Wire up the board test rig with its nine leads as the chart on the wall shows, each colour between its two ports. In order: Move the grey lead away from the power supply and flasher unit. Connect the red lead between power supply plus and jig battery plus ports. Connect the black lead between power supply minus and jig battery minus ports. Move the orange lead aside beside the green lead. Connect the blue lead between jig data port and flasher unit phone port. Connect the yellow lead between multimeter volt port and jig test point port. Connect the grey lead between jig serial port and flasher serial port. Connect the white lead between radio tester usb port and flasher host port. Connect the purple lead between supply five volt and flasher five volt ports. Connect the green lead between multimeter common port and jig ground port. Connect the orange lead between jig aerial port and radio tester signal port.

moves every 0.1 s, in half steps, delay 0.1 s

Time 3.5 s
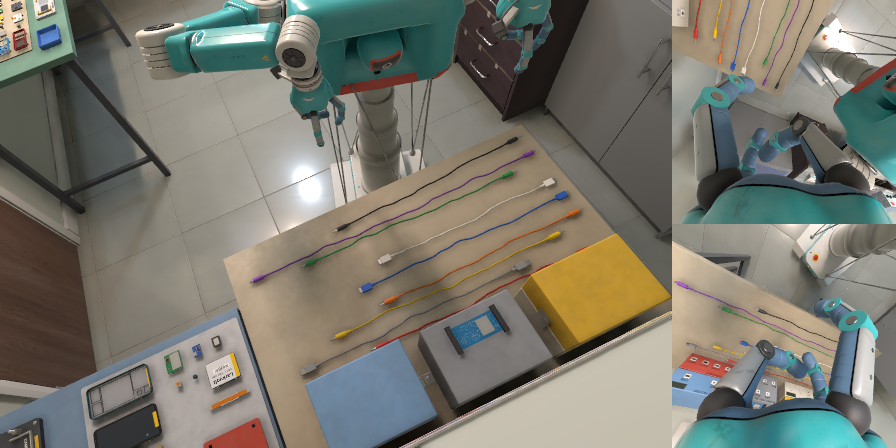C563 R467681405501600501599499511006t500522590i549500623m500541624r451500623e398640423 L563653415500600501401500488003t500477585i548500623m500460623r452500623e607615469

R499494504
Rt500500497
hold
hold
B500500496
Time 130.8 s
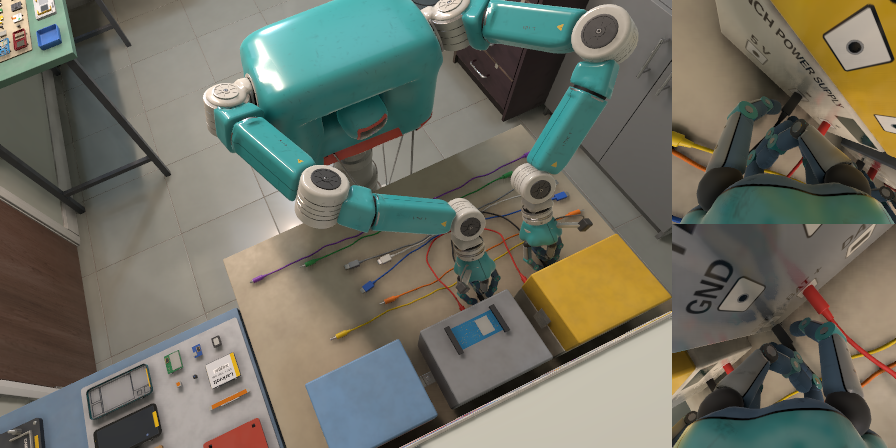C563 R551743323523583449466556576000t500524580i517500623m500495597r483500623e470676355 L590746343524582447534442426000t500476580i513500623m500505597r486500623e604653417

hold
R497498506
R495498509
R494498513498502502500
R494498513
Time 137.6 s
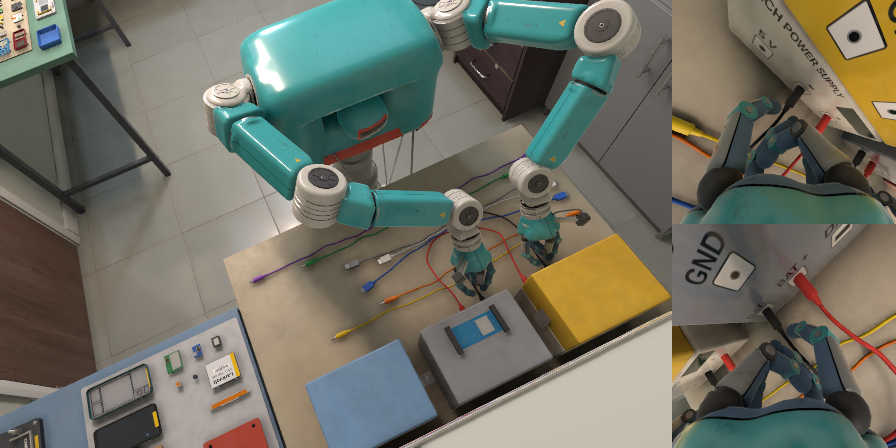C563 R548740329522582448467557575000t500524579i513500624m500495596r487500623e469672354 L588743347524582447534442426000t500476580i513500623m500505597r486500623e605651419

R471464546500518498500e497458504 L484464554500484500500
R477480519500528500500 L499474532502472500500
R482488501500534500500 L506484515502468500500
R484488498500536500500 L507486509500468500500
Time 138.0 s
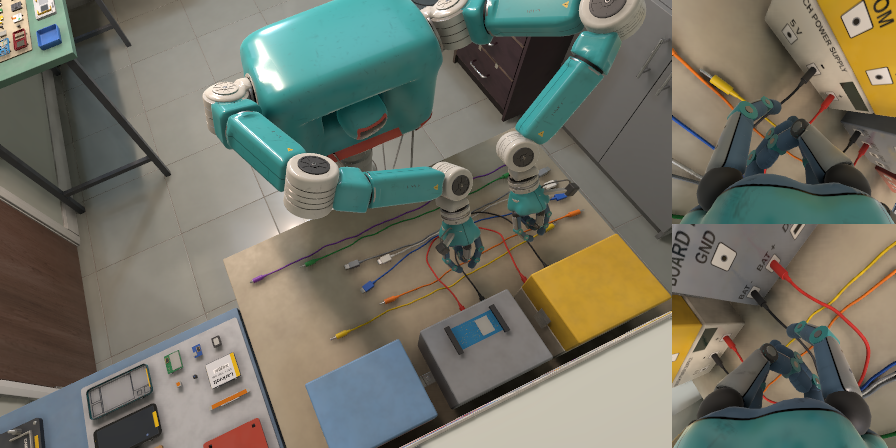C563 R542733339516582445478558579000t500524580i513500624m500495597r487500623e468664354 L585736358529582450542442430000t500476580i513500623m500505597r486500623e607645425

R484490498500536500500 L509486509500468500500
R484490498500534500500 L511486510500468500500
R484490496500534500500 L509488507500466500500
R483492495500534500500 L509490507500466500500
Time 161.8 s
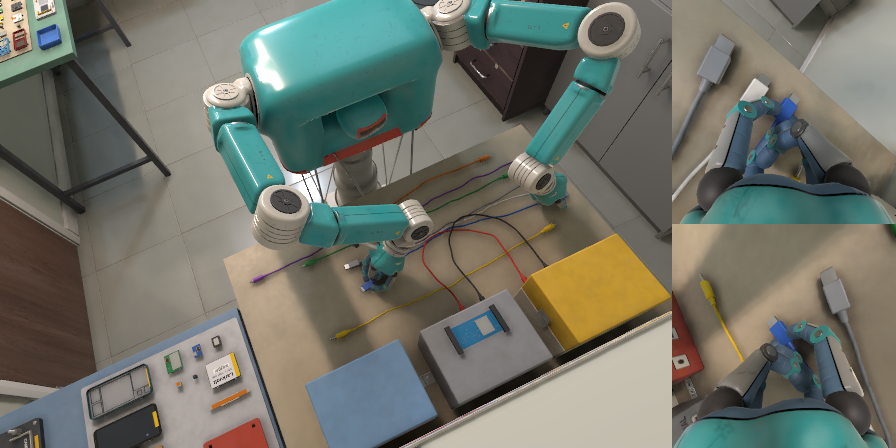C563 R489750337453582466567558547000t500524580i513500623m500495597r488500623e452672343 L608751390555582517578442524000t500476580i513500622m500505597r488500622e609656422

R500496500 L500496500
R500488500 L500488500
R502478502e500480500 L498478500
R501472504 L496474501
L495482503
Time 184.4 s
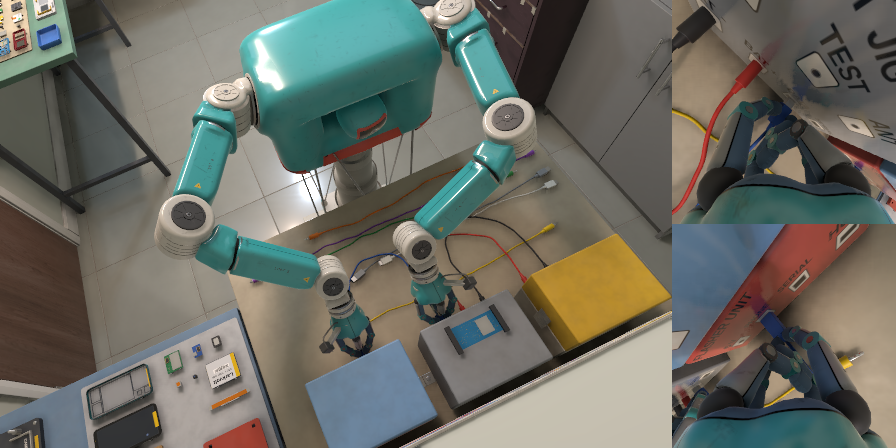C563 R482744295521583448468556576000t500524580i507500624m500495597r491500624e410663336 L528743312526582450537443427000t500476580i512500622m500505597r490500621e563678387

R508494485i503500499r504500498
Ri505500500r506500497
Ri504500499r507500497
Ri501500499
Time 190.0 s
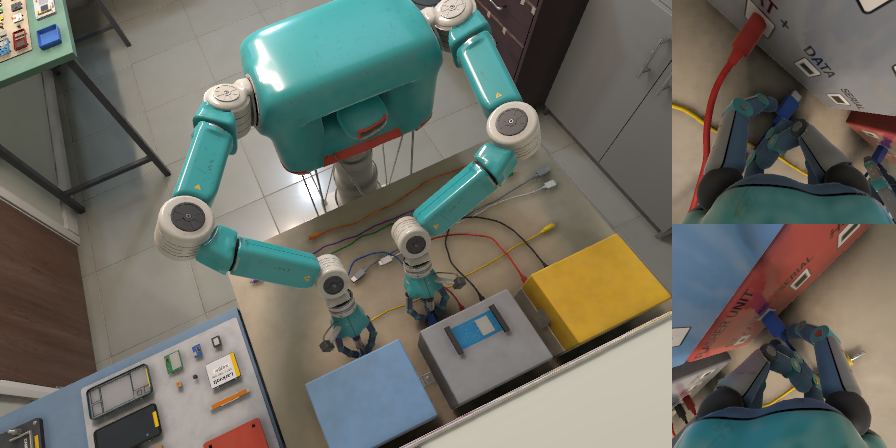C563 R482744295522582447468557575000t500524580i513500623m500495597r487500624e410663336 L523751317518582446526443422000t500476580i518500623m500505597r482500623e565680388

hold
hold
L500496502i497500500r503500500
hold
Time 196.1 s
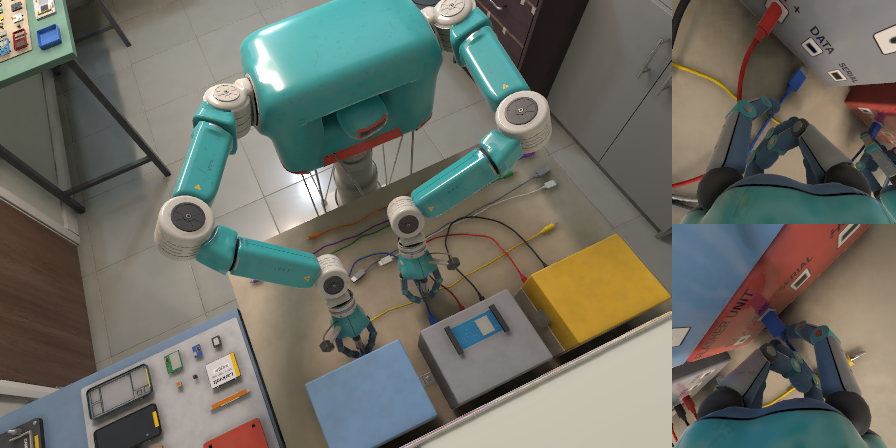C563 R482744295522582447468557575000t500524580i513500623m500495597r487500624e410663336 L520745325517582445525443422000t500476579i515500623m500505597r485500623e569674389

L506496489
L503498492
L500498498
hold
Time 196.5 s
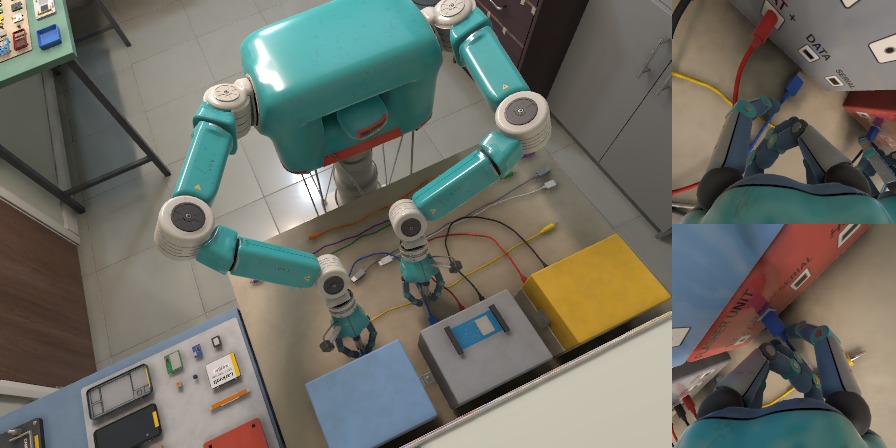C563 R482744295522582447468557575000t500524579i513500623m500495596r487500624e410663336 L521745323518582445525443422000t500476580i515500623m500505597r485500623e568675389

hold
Li498500500r502500500
hold
hold
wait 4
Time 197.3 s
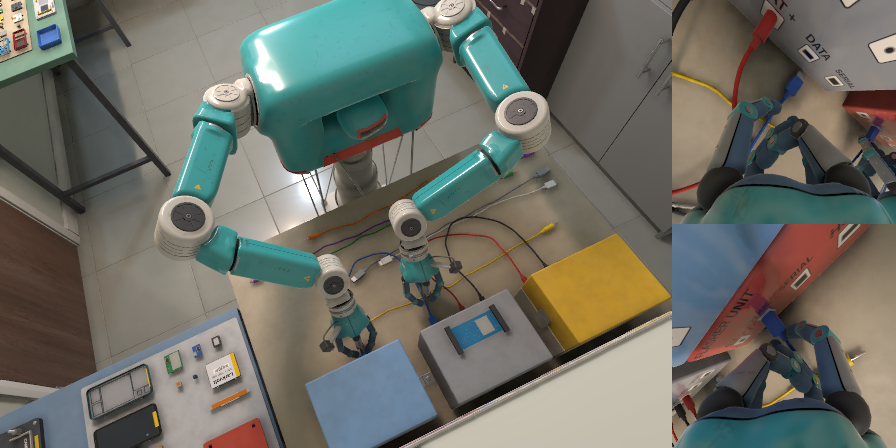C563 R482744295522582447468557575000t500524580i513500623m500495597r487500624e410663336 L521745323517582445525443422000t500476580i513500623m500505597r487500623e568675389

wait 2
L503498490
L507500479
L509504467
L512506463
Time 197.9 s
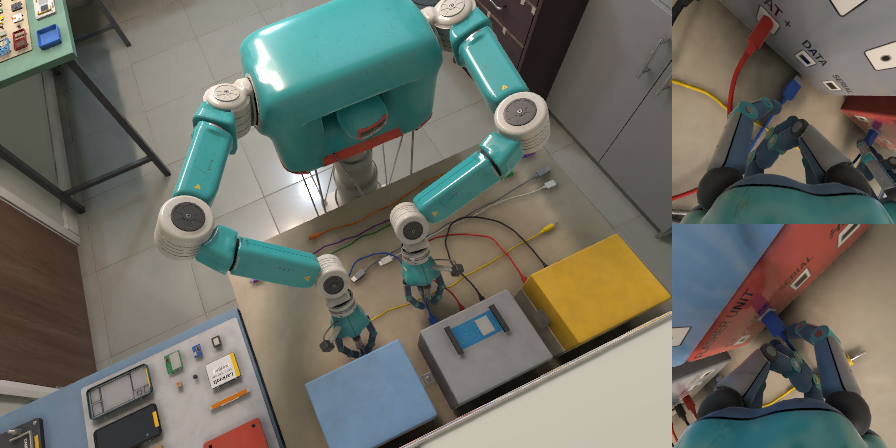C563 R482744296522582447468557575000t500524580i513500623m500495597r487500624e410663336 L522745321518582445525443422000t500476580i513500623m500505597r487500623e568675389

L508510473
L504514484
L501516494
L500514500
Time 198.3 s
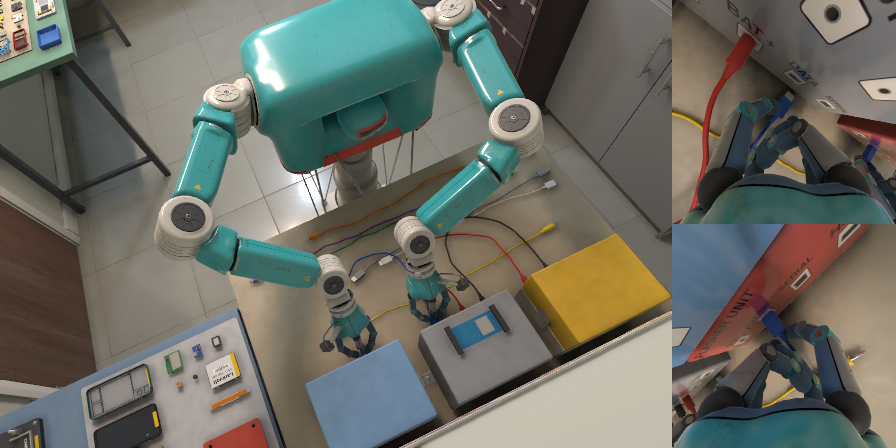C563 R482744295522582447468557575000t500524580i513500623m500495597r487500624e410663336 L524748315518582445525443422000t500476580i513500623m500505597r487500623e566678388

L500512502
L500510502
L500508502
L500506500r501500499
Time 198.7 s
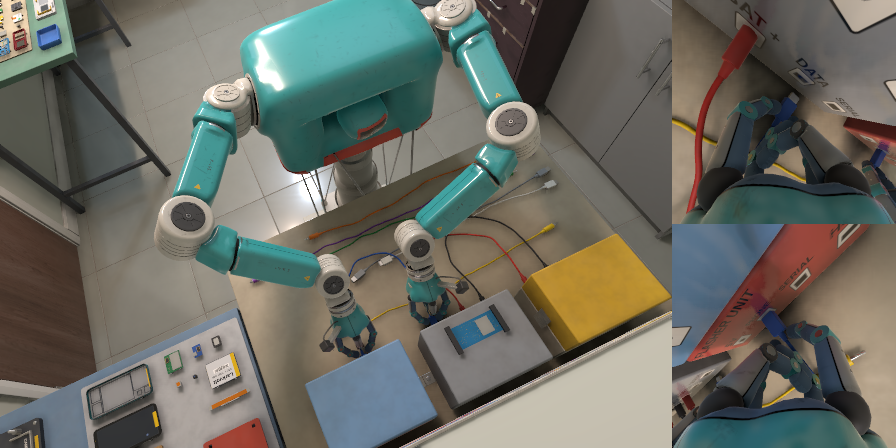C563 R482744296522582447468557575000t500524580i513500623m500495597r487500624e410663336 L524751314518582445525442422000t500476580i514500623m500505597r486500624e565681388

Lr501500499
L500506502i498500500r502500499
L500506502i497500500
Lr503500499
Li492500500r508500500
Li485500491r515500492
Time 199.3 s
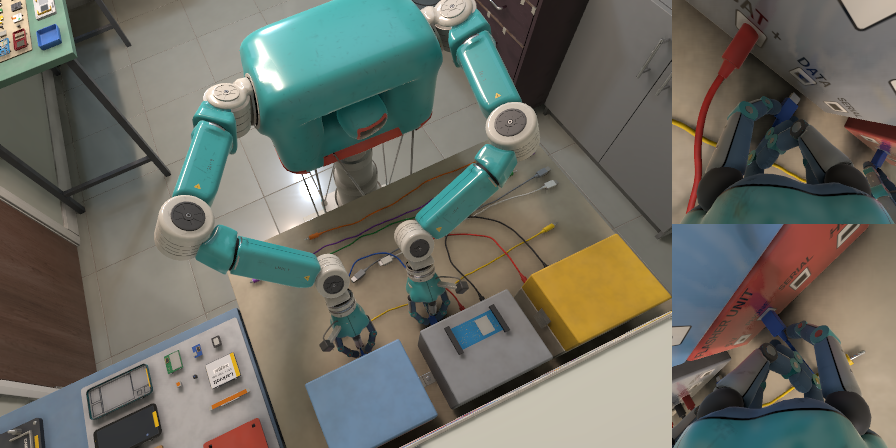C563 R482744296522582447468557575000t500524580i513500623m500495597r487500624e410663336 L524751314518581445525442422000t500476580i513500623m500505597r486500623e565681388

Li485500491r514500492
hold
Li486500492r513500493
Li487500493
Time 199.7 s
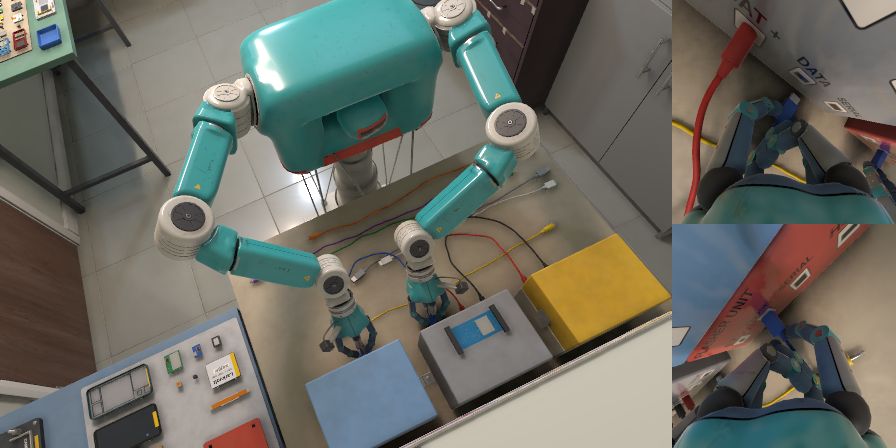C563 R482744296522582447468557575000t500524580i513500623m500495597r487500624e410664336 L524751314518581445525442422000t500476580i512500622m500505597r487500622e565681388

hold
hold
Lr513500494
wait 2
Li490500497r509500498
Li485500491r515500491
hold
Lr515500491
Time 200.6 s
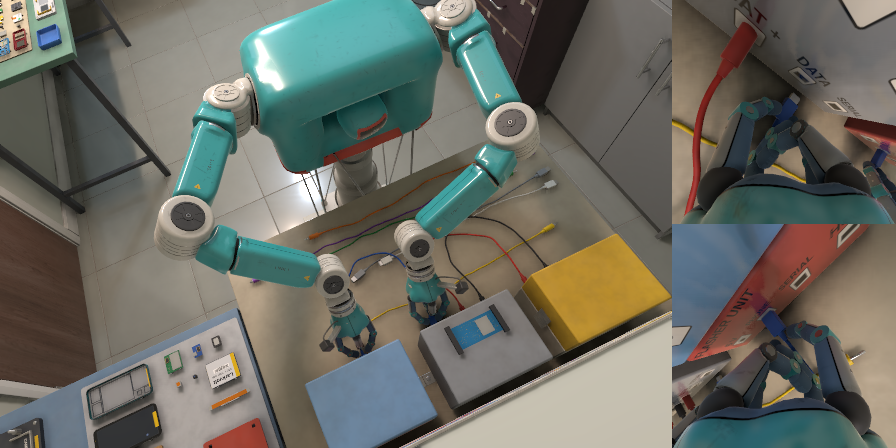C563 R482744296522582447468557575000t500524579i513500623m500495596r487500624e410663336 L524751314518581445525442422000t500476580i512500623m500505597r487500623e565681388

hold
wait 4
L500496502
L499488504
L499476504
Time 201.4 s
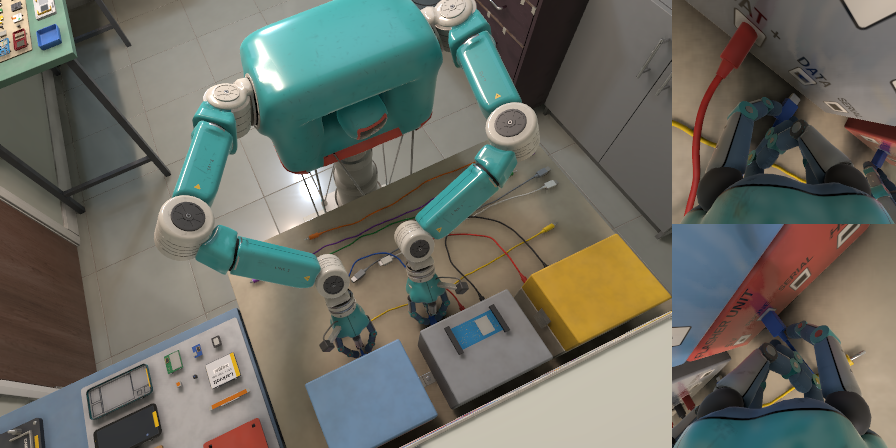C563 R482744296522582447468557575000t500524580i513500623m500495597r487500624e410663336 L524751314518582445525442422000t500476580i512500622m500505597r487500622e565681388

L499470504
L499480504
hold
hold
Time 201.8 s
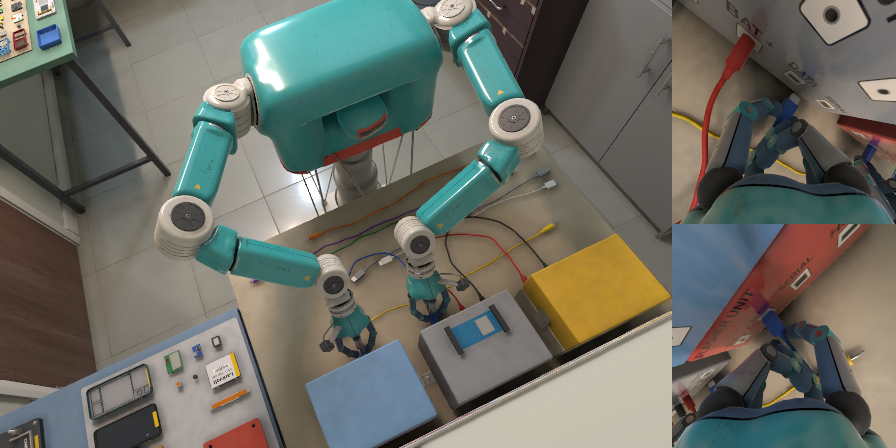C563 R482744296522582447468557575000t500524580i513500623m500495597r487500624e410663336 L524747315517582445525442422000t500476580i512500622m500505597r487500622e566678388

L510482514502488500500
L519468523502480500500
L514476516
L505490507500496500500
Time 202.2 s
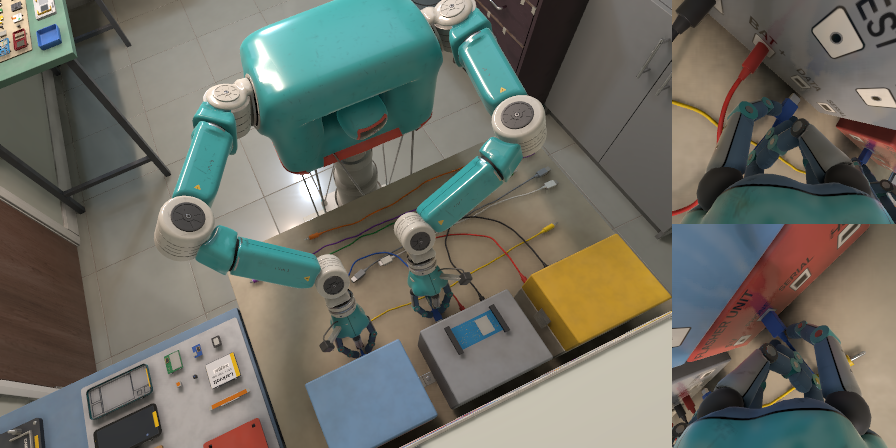C563 R482744295522582447468557575000t500524580i513500623m500495597r487500624e410663336 L526744317521582448531443424000t500476579i512500622m500505597r487500622e567676388

hold
hold
L501498496501500496500
L503500490501500494500
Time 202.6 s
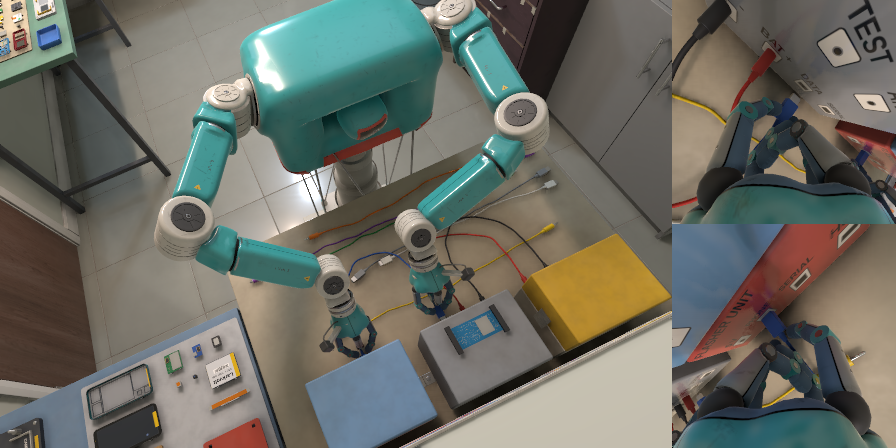C563 R482744295522582447468557575000t500524579i513500623m500495596r487500624e410663336 L527743318522582448533443424000t500476580i512500622m500505597r487500622e568675389

L504500488501500494500
L504498488
L503498490500498498500
L503498492
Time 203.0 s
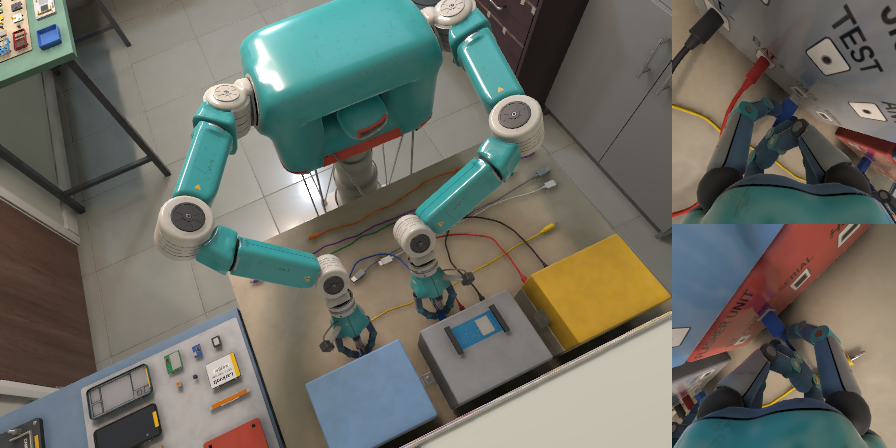C563 R482744295522582447468557575000t500524580i513500623m500495597r487500624e410663336 L528744315526582449530443424000t500476580i512500622m500505597r487500622e565676388

L501498496
L503496496
hold
hold
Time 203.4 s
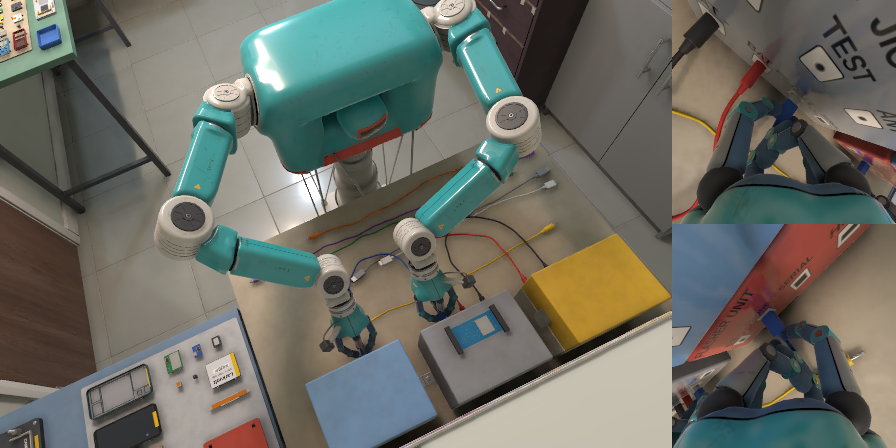C563 R482744296522582447468557575000t500524580i513500623m500495597r487500624e410663336 L528744314526582449531443424000t500476580i512500622m500505597r487500622e564676388

L502498498500500500500
hold
L502498498497500506500
L504498499494500511500
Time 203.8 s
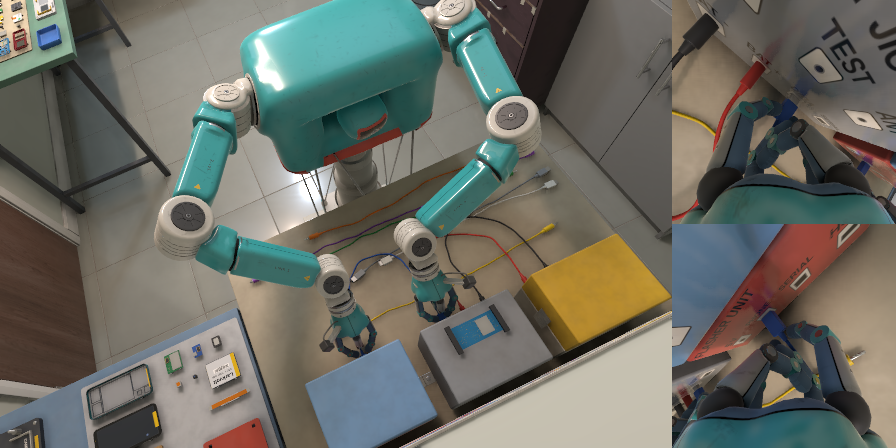C563 R482744296522582447468557575000t500524580i513500623m500495597r487500624e410663336 L528744314526582449531443424000t500476580i512500622m500505597r487500622e564676388

L502496498494500513500
L502496498494500513500e519498505
L502496498497500506500
L502494498501500494500
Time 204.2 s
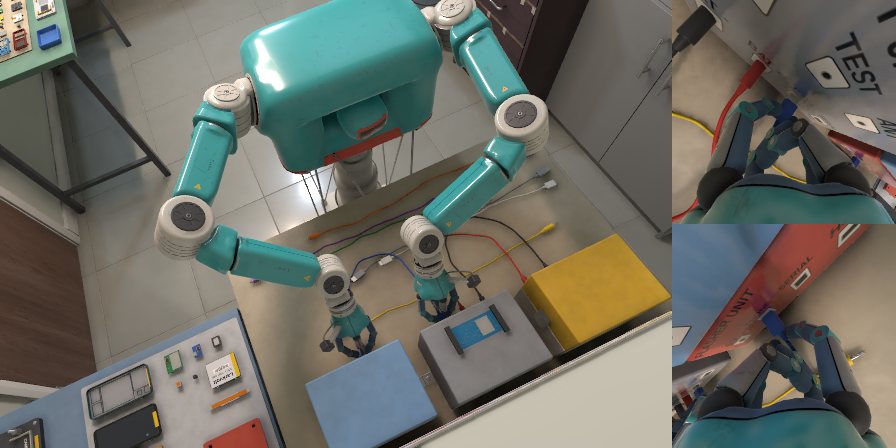C563 R482744296522582447468557575000t500524580i513500623m500495597r487500624e410664336 L528744314519582446536443426000t500476579i512500622m500505597r487500622e569677389

L500496498504500486500
L500498498507500483500
L498500498507500481500
L498500498507500481500
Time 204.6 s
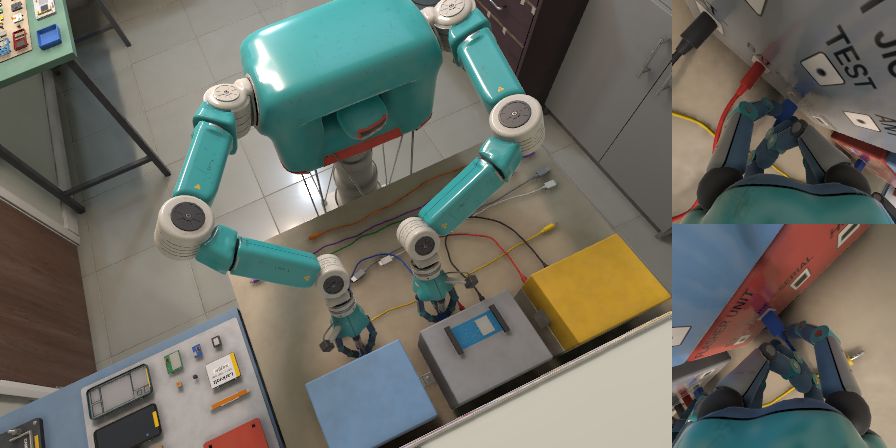C563 R482744296522582447468557575000t500524579i513500623m500495596r487500624e410664336 L529744314525582449531443424000t500476580i512500622m500505597r487500622e565676388

L498498498506500485500
L498494498503500490500
L500494498500500500500
L504496501497500508500
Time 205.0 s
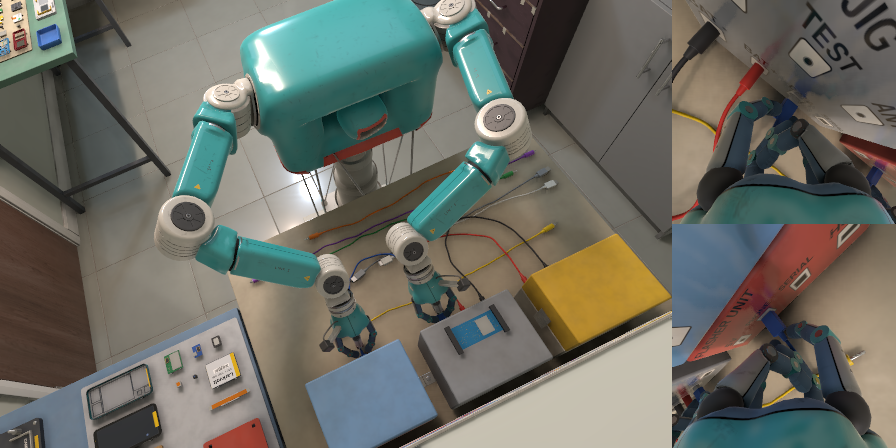C563 R482744296522582447468557575000t500524580i513500623m500495597r487500624e410664336 L528744314534581453525444421000t500476580i512500622m500505597r487500622e559676386

L506498501494500511500
L504498499492500513500
L502496498495500509500
hold
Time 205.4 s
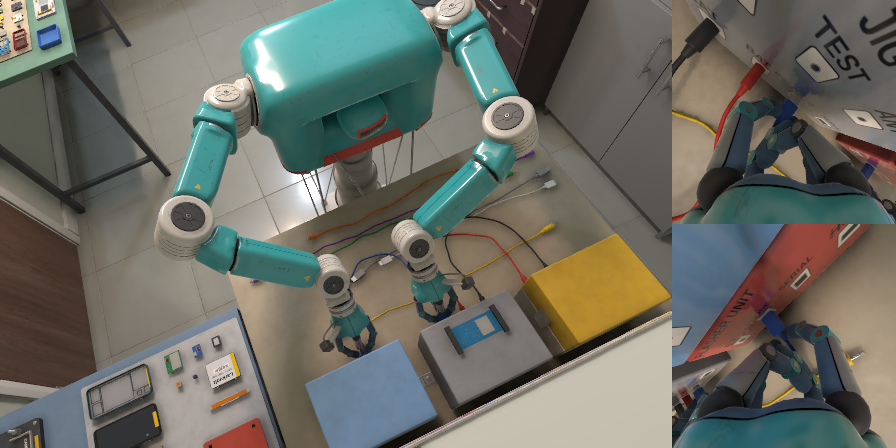C563 R482744296522582447468557575000t500524580i513500623m500495597r487500624e410664336 L528744314528582450529443423000t500476580i512500622m500505597r487500622e563676387

L502498498
hold
hold
hold
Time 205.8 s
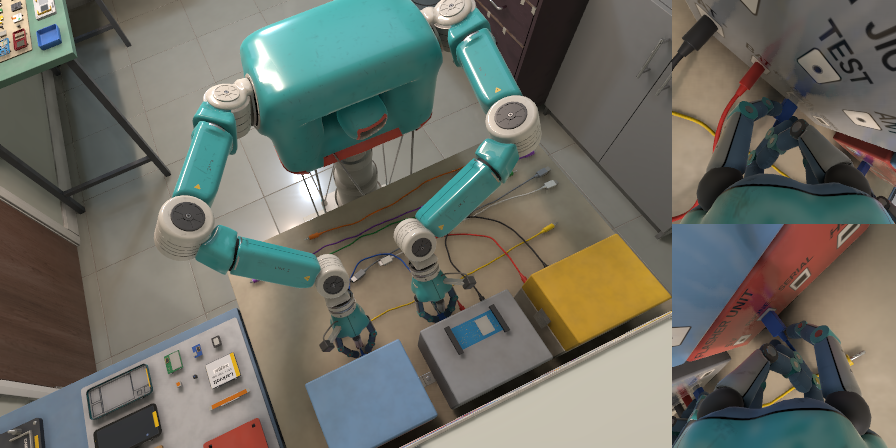C563 R482744296522582447468557575000t500524580i513500623m500495597r487500624e410664336 L528744314526582449530443423000t500476580i512500622m500505597r487500622e564676387

L502498498497500504500
L504498499497500506500
L504498499497500508500
L502498498497500508500
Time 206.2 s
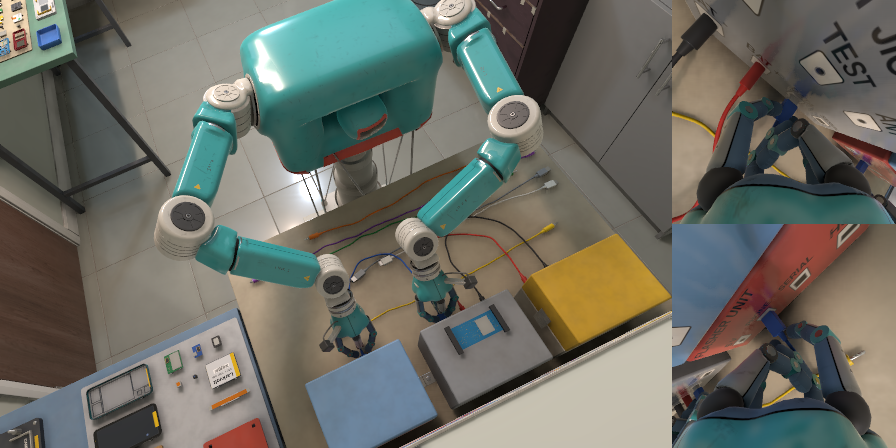C563 R482744296522582447468557575000t500524580i513500623m500495597r487500624e410664336 L529744314524582448531443424000t500476579i512500622m500505597r487500622e565676388

L500498498497500506500
L500496498495500505500
L502494498495500507500
L504494499497500508500
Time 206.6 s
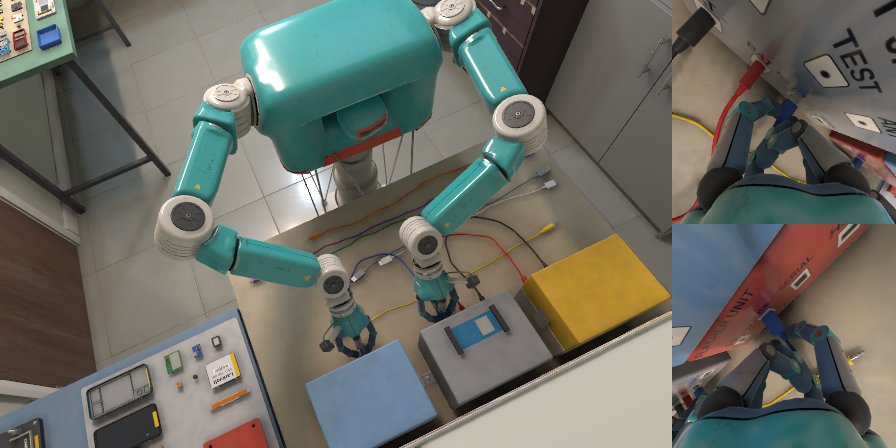C563 R482744296522582447468557575000t500524579i513500623m500495596r487500624e410664336 L528744314521582447534443425000t500476580i512500622m500505597r487500622e568677388

L504496499497500508500
L504498499497500506500
L502498498497500504500
hold
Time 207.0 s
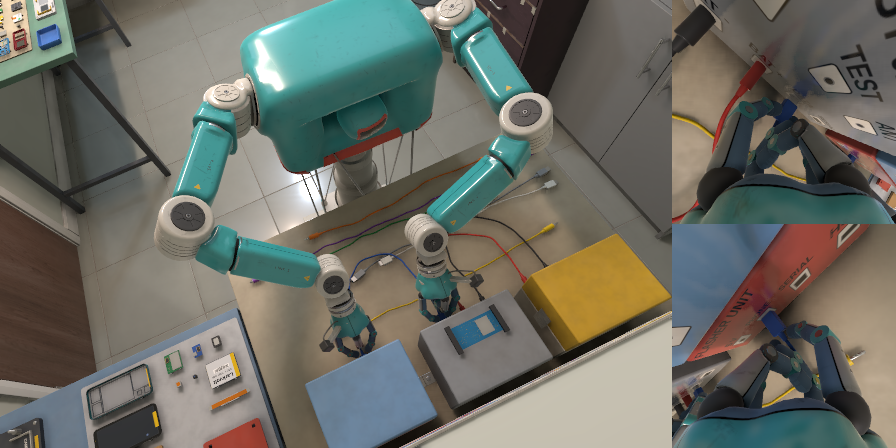C563 R482744296522582447468557575000t500524580i513500623m500495597r487500624e410664336 L529743314516582445537443426000t500476580i512500622m500505597r487500622e571677389

hold
L501500496501498496500
L501500496503500490500
L503498496504504486500
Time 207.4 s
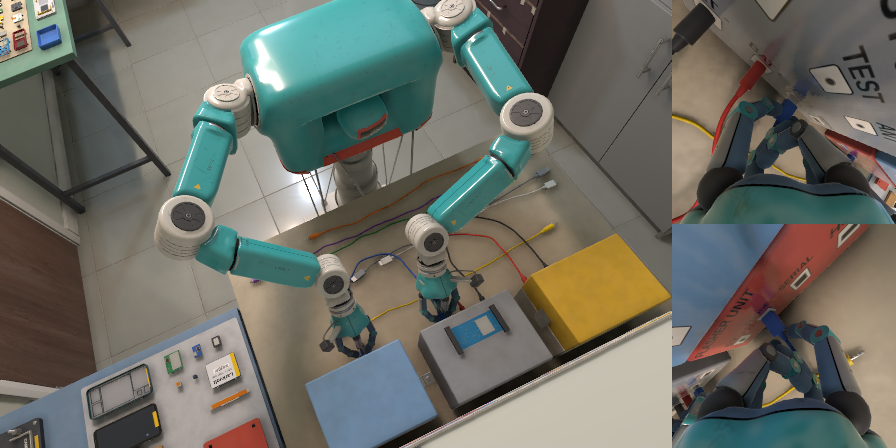C563 R482744296522582447468557575000t500524580i513500623m500495597r487500624e410664336 L529744314516582445537443427000t500476580i512500622m500505597r487500622e570677389

L505498497504506486500
L501498494503496492500
L499496494500488498500
L503496494497498504500
